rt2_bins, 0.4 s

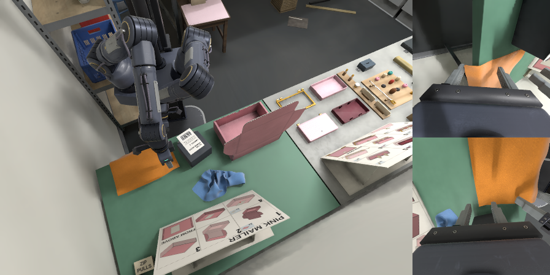R 507 -11 905, 11 3 -99, -97 -23 -11, 46. L 370 -33 823, 61 -12 -78, 78 21 58, 76. Base. Camera 857 116 1754, -45 6 -89, 19 98 -3

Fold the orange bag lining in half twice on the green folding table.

0 128 128 128 128 128 128 149 128 129 143 128 128 128 78 128 128 128
